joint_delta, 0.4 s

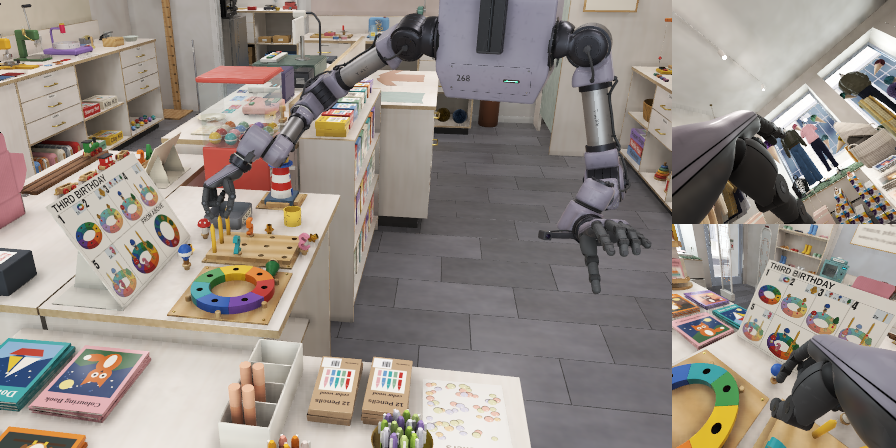R joints -20 58 95 19 -46 94, 433 -617 146, 31 17 -94, 47 -88 -1, 10, tips 15 30 123, 22 65 124, 5 44 74, -11 40 65, -27 38 59. L joints 0 15 110 123 26 -112, 602 333 270, 84 29 -45, -42 -16 -89, 96, tips 15 12 123, 26 -105 124, 5 -106 125, -16 -106 122, -40 -102 103. Torso joints 582. Base. Camera 1654 290 779, -83 -38 -41, -42 91 -1

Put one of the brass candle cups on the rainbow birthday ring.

R525515312655665380507t500495501i500503502m500499501r500500501l500500501 L500500500499500500500 B500500500
